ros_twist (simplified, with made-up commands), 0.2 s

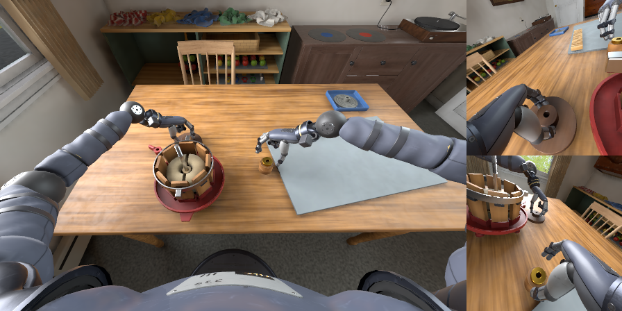R 484 -120 83, -19 24 -95, 67 74 6, 68, tips 15 5 125, 24 88 126, 7 88 126, -10 40 66, -21 39 59. L 605 207 34, -16 -29 -94, -74 67 -8, 39, tips 16 -17 124, 24 -71 126, 6 -71 125, -10 -40 62, -21 -40 56. Base. Camera 124 1 568, 60 1 -80, 2 -100 0

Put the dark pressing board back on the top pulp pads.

right_twist: {linear: {x: -0.001, y: 0.001, z: -0.002}, angular: {x: 0.00, y: 0.00, z: 0.00}}
right_gripper: {position: 0.067}
right_thumb: {thumb_x: 0.000, thumb_y: 0.000, thumb_z: 0.000}
right_index: {index_x: 0.000, index_y: 0.000, index_z: 0.000}
right_middle: {middle_x: 0.000, middle_y: 0.000, middle_z: 0.000}
right_ring: {ring_x: 0.000, ring_y: 0.000, ring_z: 0.000}
right_little: {little_x: 0.000, little_y: 0.000, little_z: 0.000}
left_twist: {linear: {x: -0.001, y: 0.000, z: 0.105}, angular: {x: 0.00, y: 0.00, z: 0.00}}
left_gripper: {position: 0.024}
left_thumb: {thumb_x: -0.003, thumb_y: 0.024, thumb_z: 0.010}
left_index: {index_x: 0.004, index_y: -0.009, index_z: 0.004}
left_middle: {middle_x: 0.000, middle_y: -0.008, middle_z: 0.004}
left_ring: {ring_x: 0.000, ring_y: 0.000, ring_z: -0.005}
left_little: {little_x: -0.001, little_y: 0.000, little_z: -0.007}
cmd_vel: {linear: {x: 0.000, y: 0.000}, angular: {z: 0.00}}
